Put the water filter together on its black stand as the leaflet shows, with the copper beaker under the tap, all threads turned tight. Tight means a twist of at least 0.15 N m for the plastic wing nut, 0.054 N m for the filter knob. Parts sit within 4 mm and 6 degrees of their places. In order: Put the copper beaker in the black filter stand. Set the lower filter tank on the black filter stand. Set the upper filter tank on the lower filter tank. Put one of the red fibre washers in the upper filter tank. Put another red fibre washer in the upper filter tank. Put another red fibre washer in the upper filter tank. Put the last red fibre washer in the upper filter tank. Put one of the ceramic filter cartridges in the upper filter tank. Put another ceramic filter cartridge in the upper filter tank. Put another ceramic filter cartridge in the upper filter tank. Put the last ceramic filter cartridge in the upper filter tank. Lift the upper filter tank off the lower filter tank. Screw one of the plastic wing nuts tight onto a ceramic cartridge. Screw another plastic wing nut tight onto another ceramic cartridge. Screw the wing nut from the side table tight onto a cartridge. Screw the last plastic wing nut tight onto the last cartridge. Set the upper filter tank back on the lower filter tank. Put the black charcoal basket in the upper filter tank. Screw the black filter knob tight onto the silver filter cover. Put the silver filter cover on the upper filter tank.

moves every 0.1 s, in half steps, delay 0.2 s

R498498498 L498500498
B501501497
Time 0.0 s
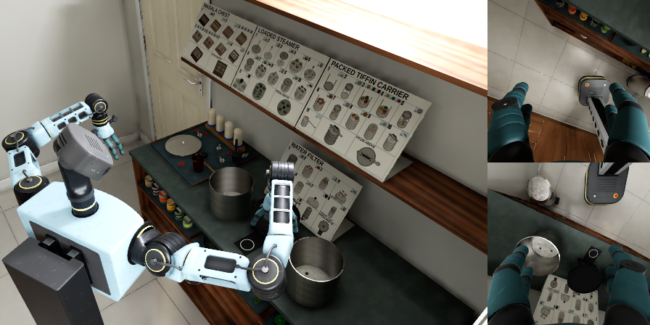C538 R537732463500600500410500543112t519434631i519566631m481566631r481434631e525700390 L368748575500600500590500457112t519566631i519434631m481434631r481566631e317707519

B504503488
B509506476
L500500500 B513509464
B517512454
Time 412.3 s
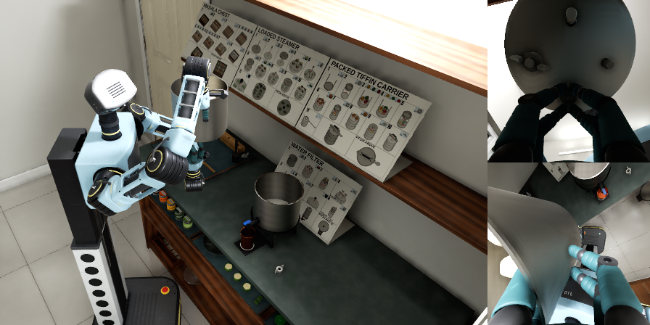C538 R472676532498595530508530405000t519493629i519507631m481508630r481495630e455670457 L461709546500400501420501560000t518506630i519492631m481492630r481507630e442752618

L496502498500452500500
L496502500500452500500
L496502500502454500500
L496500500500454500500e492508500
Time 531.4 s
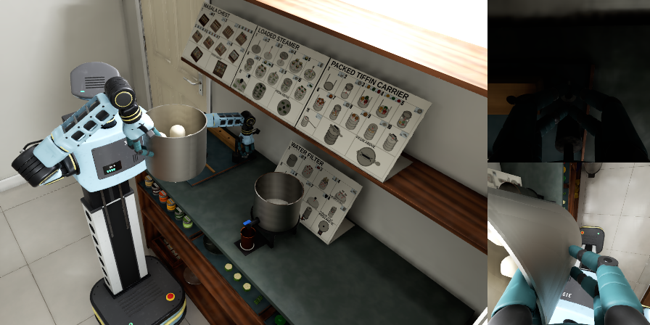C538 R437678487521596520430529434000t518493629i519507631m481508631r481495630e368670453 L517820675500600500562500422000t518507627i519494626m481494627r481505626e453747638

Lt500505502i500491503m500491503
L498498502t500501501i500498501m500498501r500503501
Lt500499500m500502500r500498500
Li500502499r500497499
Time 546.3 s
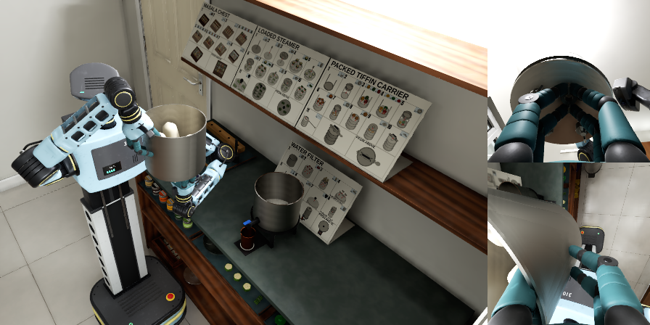C538 R437678487521596520431529434000t518493629i519507631m481508631r481495630e368670453 L457711513502400501425499566000t518507630i519493630m481493630r481507630e487753581

hold
hold
hold
hold
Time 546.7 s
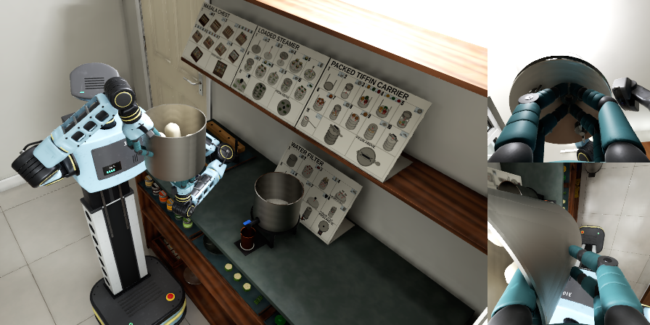C538 R437678487521596520431529434000t517493629i519507631m481508631r481495630e368670453 L457711513502400501425499566000t518507630i519493630m481493630r481508630e487753581

hold
hold
hold
hold
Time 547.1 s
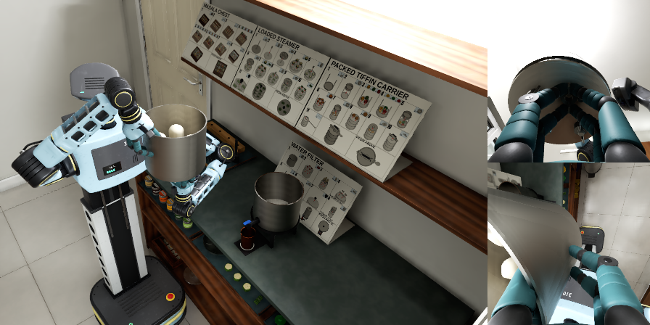C538 R437678487521596520431529434000t517493629i519507631m481508631r481495630e368670453 L457711513502400501425499566000t518507630i519493630m481493630r481508630e487753581

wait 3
L496498500
L498498500
L500500498
L500502498
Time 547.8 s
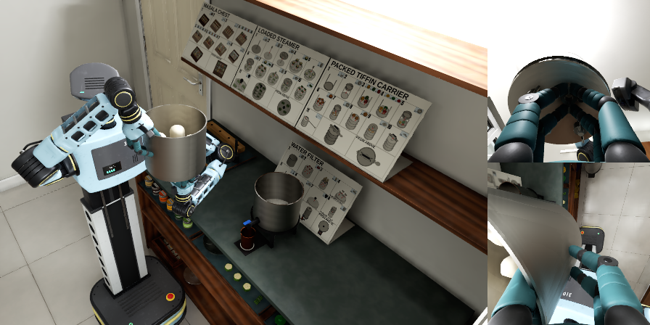C538 R437678487521596520430529434000t517493629i519507631m481508631r481495630e368670453 L457711513502400501425499566000t518507630i519493630m481493630r481508630e487753581

L500508498
L498514500
L498522500
L496524500
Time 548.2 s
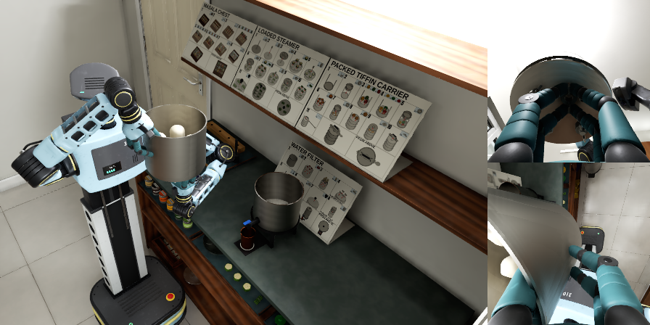C538 R437678487521596520430529434000t517493629i519507631m481508631r481495630e368670453 L457712513502400501425499566000t518507630i519493630m481493630r481508630e487753581

L494524500
L490522498e496504488
L476516491
L462510487
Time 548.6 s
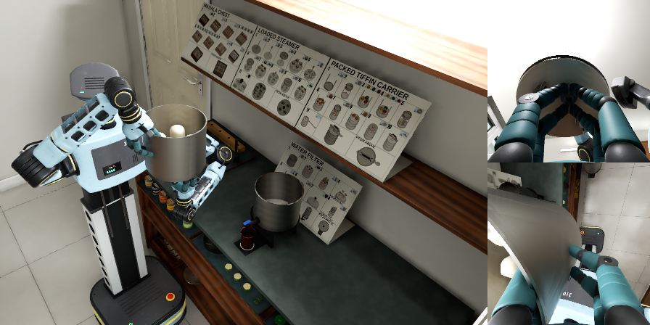C538 R437678487521596520430529434000t517493629i519507631m481508631r481495630e368670453 L458716512502400501425499566000t518507630i519493630m481493630r481508630e486755580

L450504483
L446502482
L450500483500500498500
L456500485
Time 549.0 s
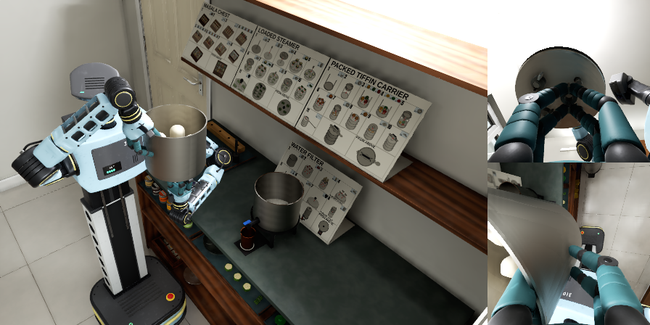C538 R437678487521596520430529434000t517493629i519507631m481508631r481495630e368670453 L453718510502400501425499566000t518507630i519493630m481493630r481508630e485757577

L470500491
hold
hold
hold
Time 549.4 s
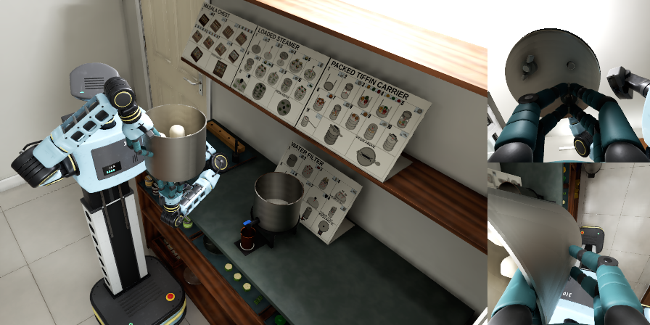C538 R437678487521596520430529434000t517493629i519507631m481508631r481495630e368670453 L446718507502400502425499566000t518507630i519493630m481493630r481508630e482759572

L502498508
L506496514
L515494526
L523494535m500523486r500478487
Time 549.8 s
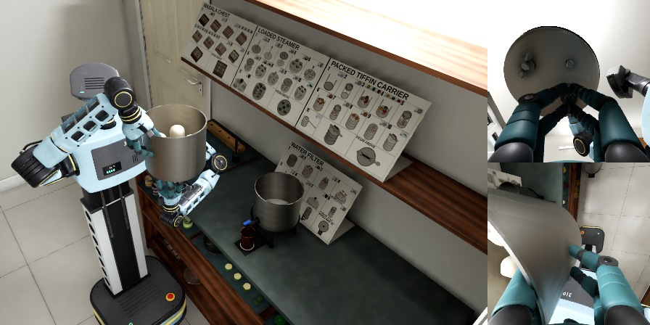C538 R437678487521596520430529434000t517493629i519507631m481508631r481495630e368670453 L446719508502400501425500566000t518507630i519493630m481493630r481508630e482759572

L529494541
L527492541
Rt501525483 L521488533
L513486522
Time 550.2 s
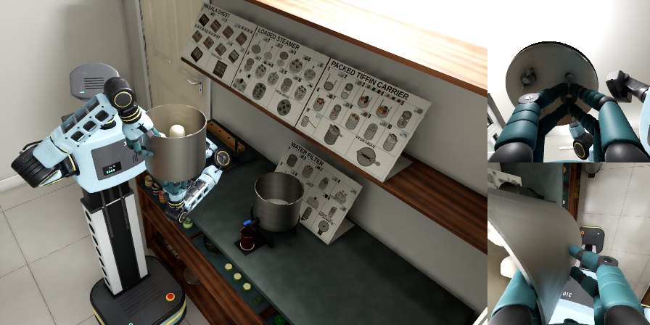C538 R437678487521596520430529434000t517493629i519507631m481508631r481495630e368670453 L450718513502400501425499566000t518507630i519493630m481493630r481507630e484758577

L506484512
L500486506
hold
L496492502
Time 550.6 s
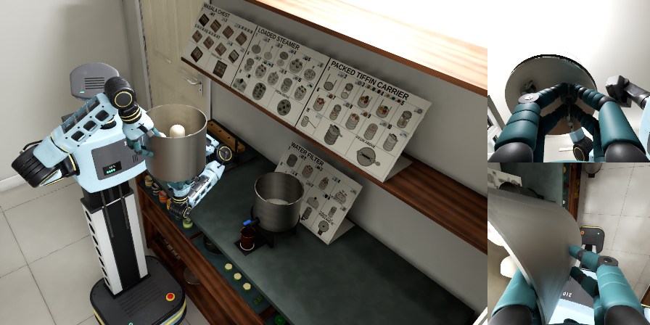C538 R437678487521596520430529434000t518493629i519507631m481508631r481495630e368670453 L453716516502400501425499566000t518507630i519493630m481493630r481507630e486755582

hold
hold
hold
hold
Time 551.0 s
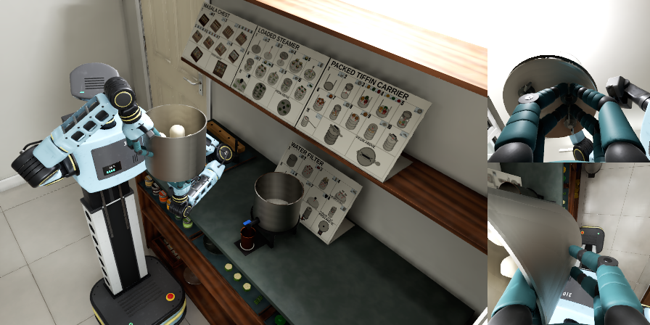C538 R437678487521596520430529434000t518493629i519507631m481508631r481495630e368670453 L453715516502400501425500566000t518507630i519493630m481493630r481507630e486755582

L496502502
L494506500
L490510498
L486514492
L479514481
L471514469e487514460
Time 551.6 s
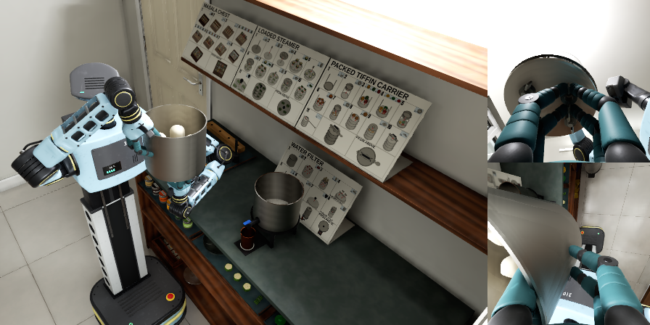C538 R437678487521596520430529434000t518493629i519507631m481508631r481495630e368670453 L453716516502400501425499566000t518507630i519493630m481493630r481507630e486755582

L463510461
L463508461
L467506467
L475504477
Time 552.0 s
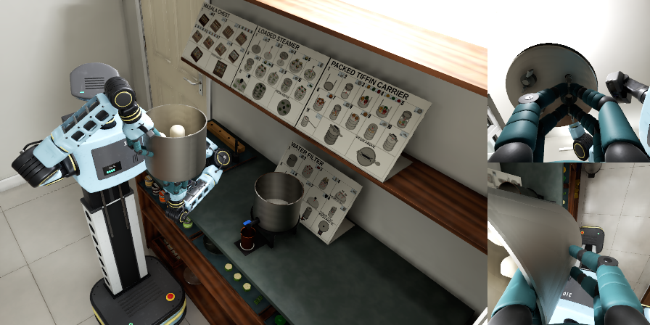C538 R437678487521596520430529434000t518493629i519507631m481508631r481495630e368670453 L449718512502400502425500566000t518507630i519493630m481493630r481507630e484758576

hold
hold
hold
hold
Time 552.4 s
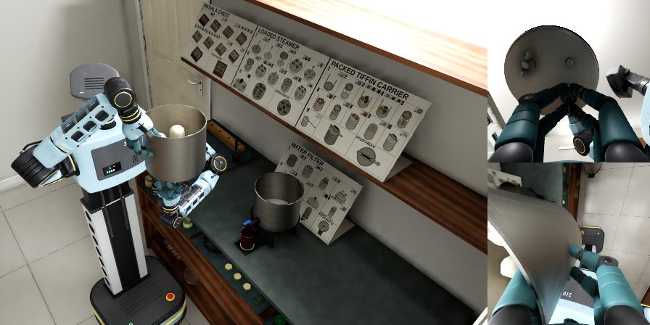C538 R437678487521596520430529434000t518493629i519507631m481508631r481495630e368670453 L445719507502400502425500566000t518507630i519493630m481493630r481507630e481760571

L502498508
L508496514
L517494527
L527492537
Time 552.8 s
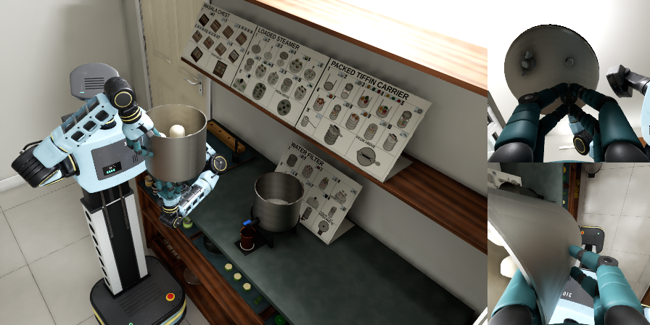C538 R437678487521596520430529434000t518493629i519507631m481508631r481495630e368670453 L445719507502400501425499566000t518507630i519493630m481493630r481507630e481760571

L531490543
L531488543
L523486535
L513486522
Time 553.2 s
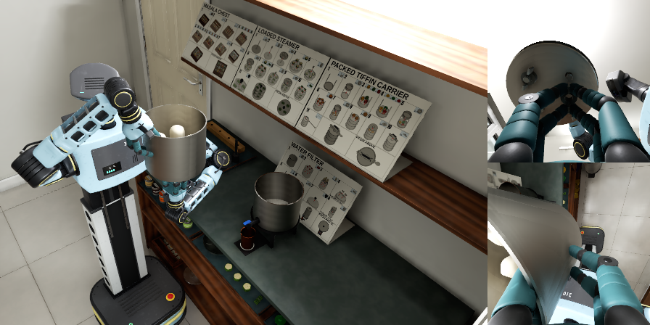C538 R437678487521596520430529434000t518493629i519507631m481508631r481495630e368670453 L450718513502400501425499566000t518507630i519493630m481493630r481507630e484758577

L504486512
L500486506
L496488502
L496490502
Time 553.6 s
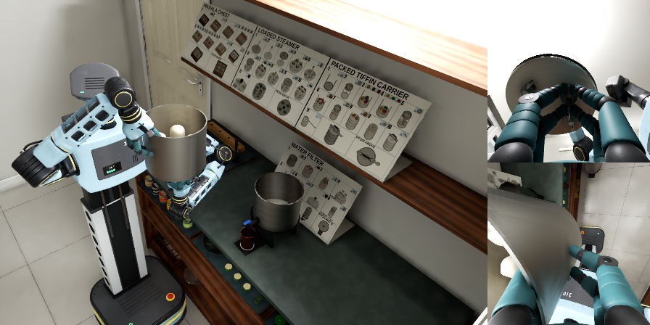C538 R437678487521596520430529434000t518493629i519507631m481508631r481495630e368670453 L453716516502400501425499566000t518507630i519493630m481493630r481507630e486755582

hold
hold
hold
L496502502
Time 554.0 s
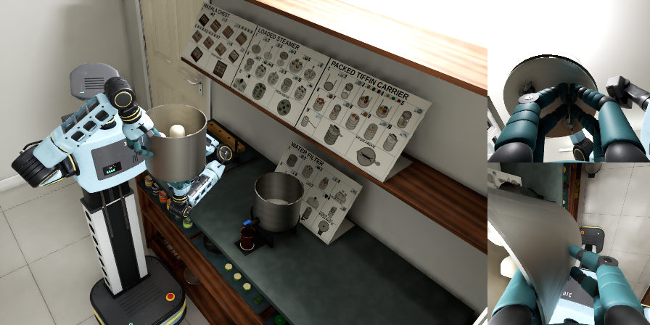C538 R437678487521596520431529434000t518493629i519507631m481508631r481495630e368670453 L453715516502400501425500566000t518507630i519493630m481493630r481507630e486755582

L496506500
L490510496
L486514490
L477514481
L471512471e487512462
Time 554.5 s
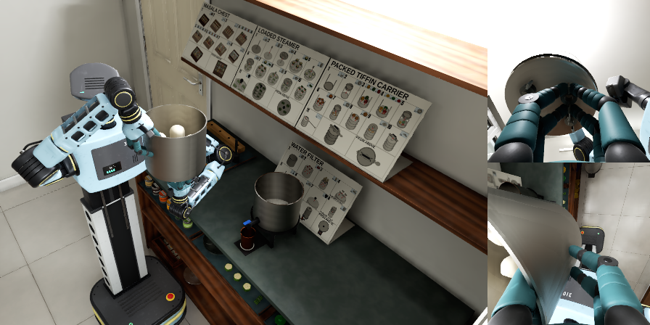C538 R437678487521596520430529434000t518493629i519507631m481508631r481495630e368670453 L453716516502400501425499566000t518507630i519493630m481493630r481507630e486755582

L465510465
L465508461
L469506467
L477504477
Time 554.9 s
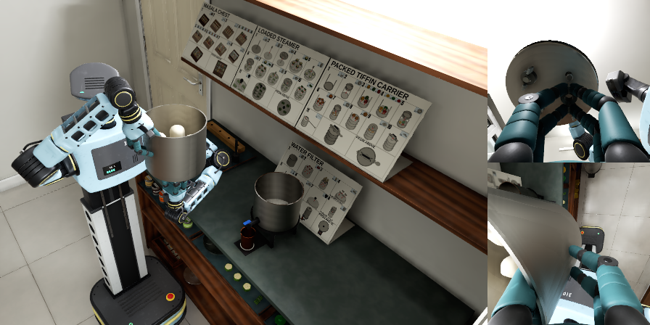C538 R437678487521596520430529434000t518493629i519507631m481508631r481495630e368670453 L449718511502400502425500566000t518507630i519493630m481493630r481507630e484758576

L484502490
hold
hold
hold
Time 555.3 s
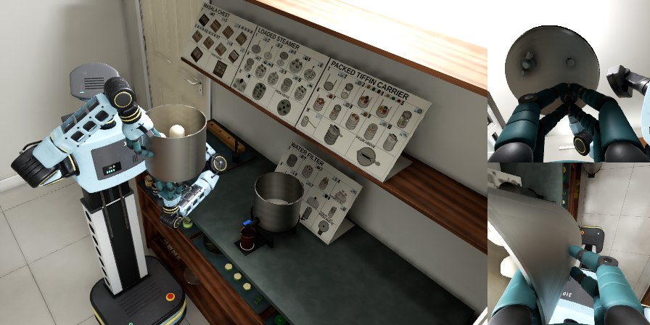C538 R437678487521596520430529434000t518493629i519507631m481508631r481495630e368670453 L445719506502400501425500566000t518507630i519493630m481493630r481507630e481760571

L498498502
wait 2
L502498508
L508496514
L517492528t500488495m500522487r500477486
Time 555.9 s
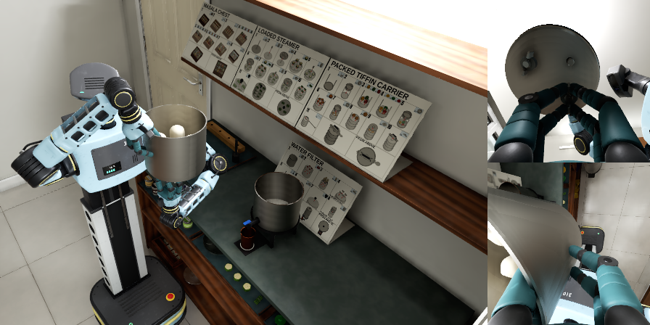C538 R437678487521596520430529434000t518493629i519507631m481508631r481495630e368670453 L445719506502400501425500566000t518507630i519493630m481493630r481507630e481760571

L527490539498500500500
L531488543
L531488541496500502500
L523488533
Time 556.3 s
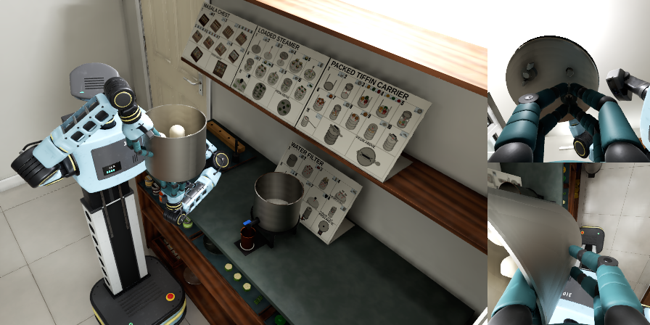C538 R437678487521596520430529434000t518493629i519507631m481508631r481495630e368670453 L449718511502400501425500566000t518507630i519493630m481493630r481507630e483758575

L513486522
L504486512
L500484506
L496488502
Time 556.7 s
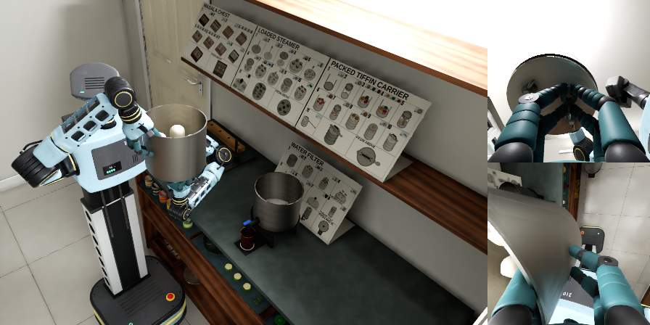C538 R437678487521596520430529434000t518493629i519507631m481508631r481495630e368670453 L453716516503400503425500566000t518507631i519493630m481493630r481507630e486756581

L496492502
hold
L496496502
hold
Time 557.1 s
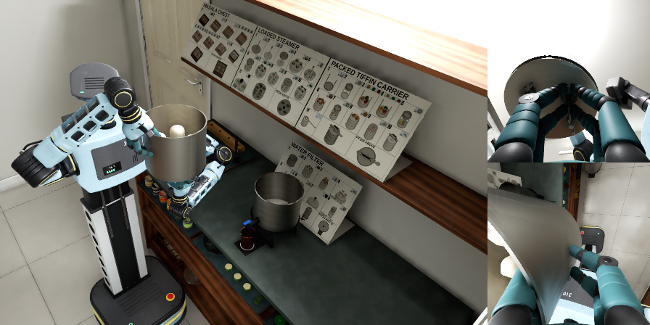C538 R437678487521596520430529434000t518493629i519507631m481508631r481495630e368670453 L454715516503400503425500566000t518507631i519493630m481493630r481507630e486755581

hold
hold
L496498502
L496496502
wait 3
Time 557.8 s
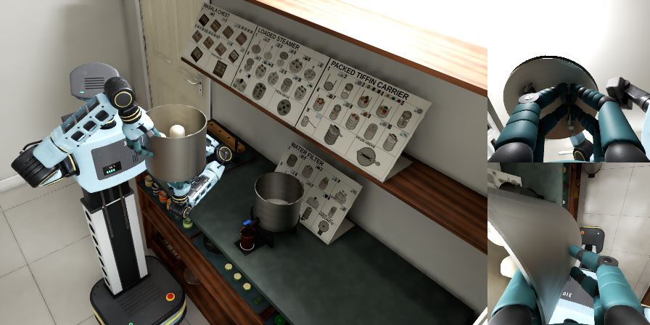C538 R437678487521596520430529434000t518493629i519507631m481508631r481495630e368670453 L454714516503400503425500566000t518507631i519493630m481493630r481507630e486755581

L496492502
L496486502
L496482502
L496482502500492500500
L496486502502456500500e500500504
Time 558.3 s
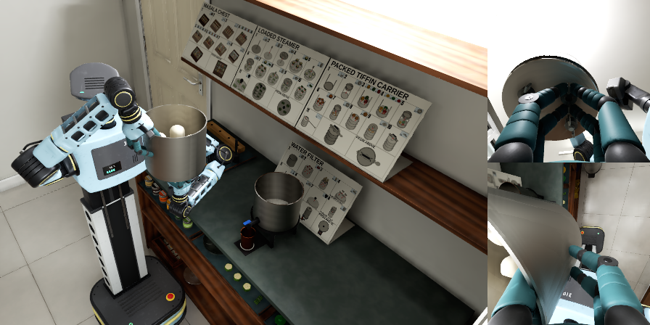C538 R437678487521596520430529434000t518493629i519507631m481508631r481495630e368670453 L454713516503400503425500566000t518507631i519493630m481493630r481507630e486755581

L496492502502418502500e494510508
L496496504502410502500
L496498502502424502500
L496500502502442502500
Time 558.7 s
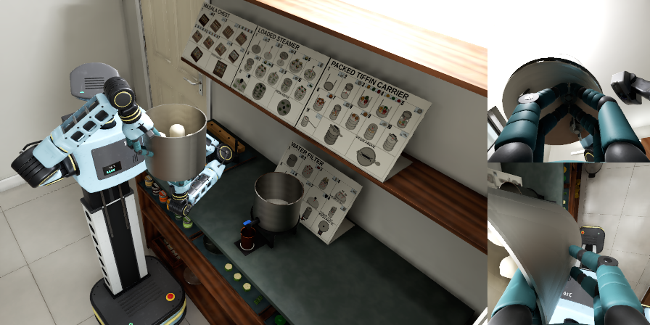C538 R437678487521596520431529434000t518493629i519507631m481508631r481495630e368670453 L454711516503400503413499550000t518507631i519493630m481493630r481507630e486755582

L496500502502450500500
L496502502502452500500
L496500502502452500500
L496502502502452500500
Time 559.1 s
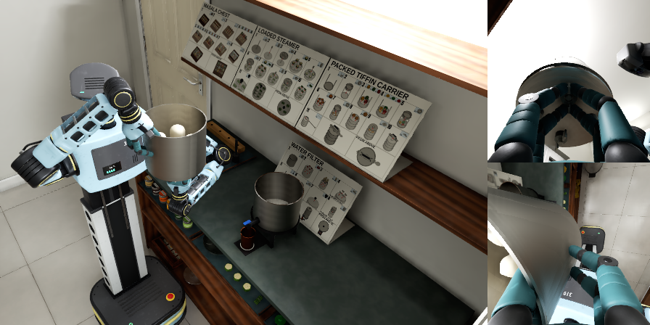C538 R437678487521596520431529434000t518493629i519507631m481508631r481495630e368670453 L454712516503400503401497511000t518507631i519493630m481493630r481507630e484758583

L496500502500454500500
L496502502500454500500
L496502502500454502500e492508500
L496502502502452502500
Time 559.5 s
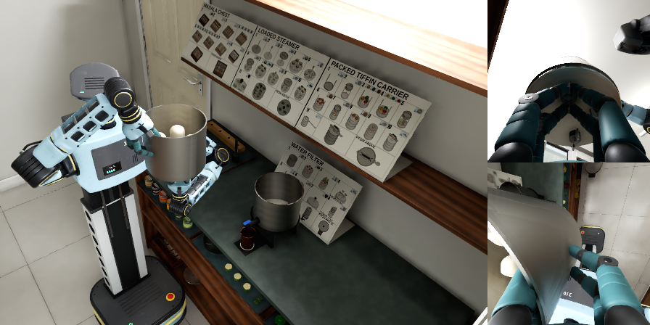C538 R437678487521596520431529434000t518493629i519507631m481508631r481495630e368670453 L454712516502400502401497483000t518507631i519493630m481493630r481507630e482760585

L496502502502452502500
L496502502502452500500
L496502502502454500500
L496502502502454500500t500487494i500521488
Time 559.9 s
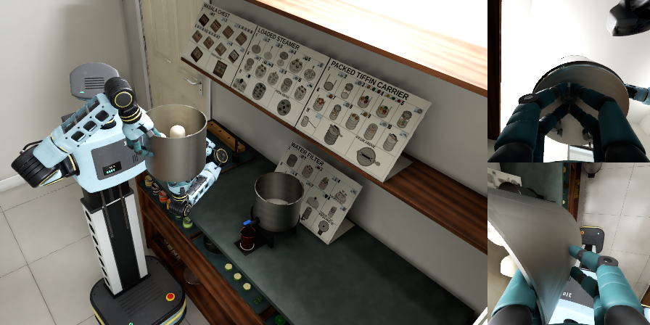C538 R437678487521596520430529434000t518493629i519507631m481508631r481495630e368670453 L454712516503400503410496457000t518507631i519493630m481493630r481507630e481761585

L496502502500454502500
L496504502500452502500
L496504502500454500500
L496504502502468500500
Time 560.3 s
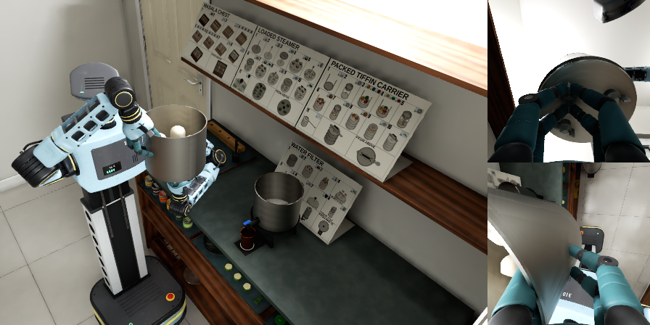C538 R437678487520596519430528434000t518493629i519507631m481508631r481495630e368670453 L454713516503400502425496434000t518507631i519493630m481493630r481507630e479763586

hold
hold
hold
L496504502
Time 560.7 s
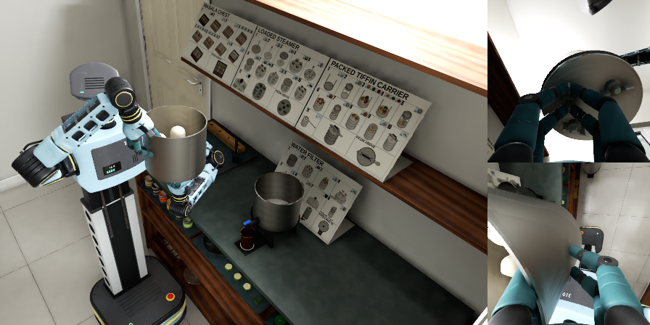C538 R437678487520596519430528434000t518493629i519507631m481508631r481495630e368670453 L454713516502400503441496420000t518507631i519493630m481493630r481507630e477765587

L496506502500494500500
Rm500459466r500538467 L496506502500454502500e490508502
L496504502502410502500
L496504504504376502500
L496504504504364504500
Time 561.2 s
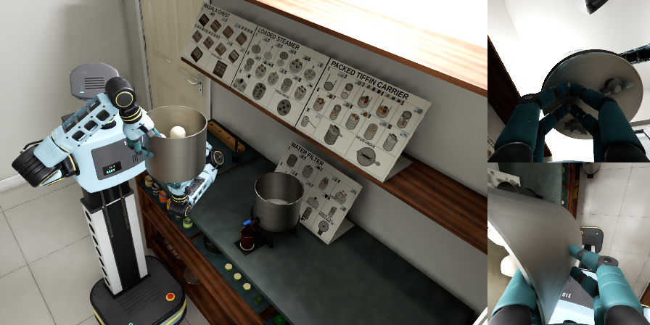C538 R437678487520596519430527434000t518493629i519507631m481508631r481495630e368670453 L453714516503400503446496416000t518507631i519493630m481493630r481508630e476765587

L496502504504360504500e452534513
L498502502504358504500
L498502502504358504500
L498504502504358504500e440532508
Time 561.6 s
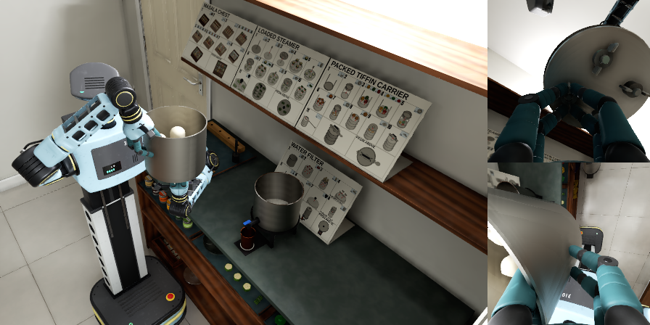C538 R437678487520596518430527434000t518493629i519507631m481508631r481495630e368670453 L453714516503400503518498402000t518507631i519493630m481493630r481508630e469770589

L496504504504358504500
L496504504504358504500
L496502504504358504500
L496502502504358504500e420526496
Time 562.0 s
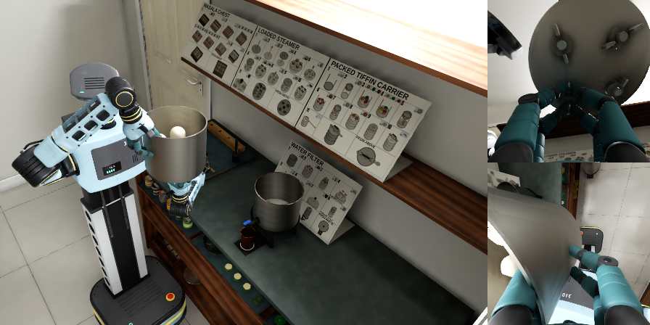C538 R437678487520596518430527434000t518493629i519507631m481508631r481495630e368670454 L454714516503400503585501447000t518507631i519493630m481493630r481507630e460776590

L496502502504358504500
L498502502504358504500
L498502504504358504500e410514485
L498502504504358504500
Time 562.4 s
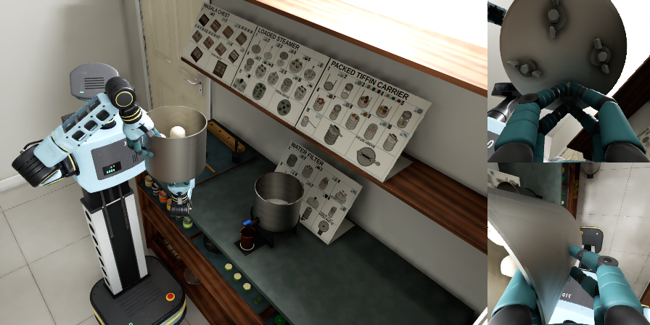C538 R437678487520596518430527434000t518493629i519507631m481508631r481495630e368670454 L453714516502400503596503526000t518507630i519493630m481493630r481507630e446780590

L496504504504358504500
L496504502504366504500e413500472
L498504502502404502500
hold
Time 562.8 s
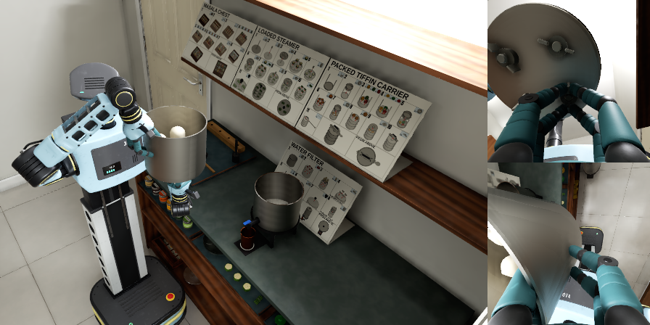C538 R437678487520596518430527434000t518493629i519507631m481508631r481495630e368670454 L453714516502400502546503589000t518507630i519492630m481493630r481507630e431782587

hold
hold
hold
hold
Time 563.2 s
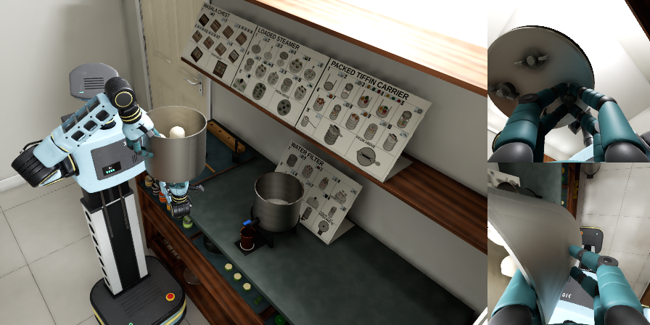C538 R437679487520596518430527434000t518493629i519507631m481508631r481495630e368670454 L453714516502400502505502600000t518507630i519492630m481493630r481507630e423782585

L496492504
L496484504500508500500
L498484504498550498500
L498488504496598498500
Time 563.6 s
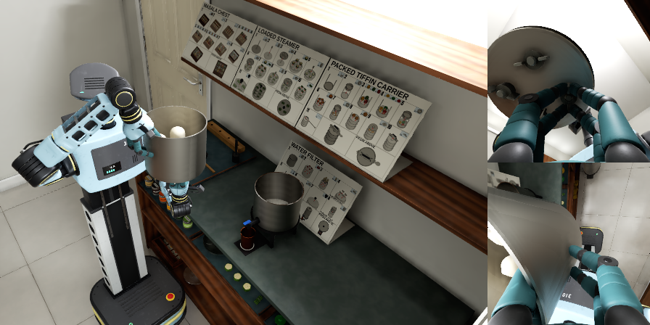C538 R437678487520596518430527434000t518493629i519507631m481508631r481495630e368670454 L453713516503400502505502600000t518507630i519492630m481493630r481507630e423782584

L498494504496634496500e591500523
L498496504496646496500
L498498504496650496500e605488521
L496498504496650496500
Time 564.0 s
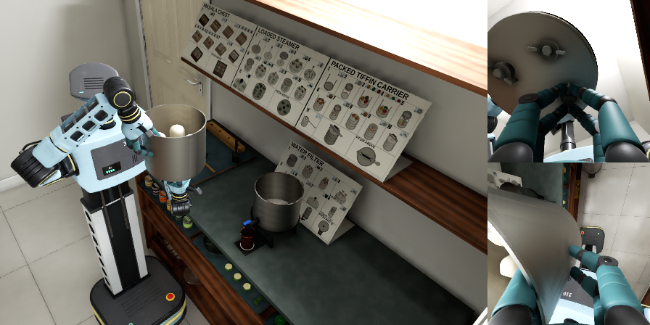C538 R437678487521596520431529434000t518493629i519507631m481508631r481495630e368670453 L453712516503400503547504588000t518507630i519493630m481493630r481507630e431782587

L496498502496652496500
L496498502496650494500
L496498502496650496500e590468501
L496498502496650496500
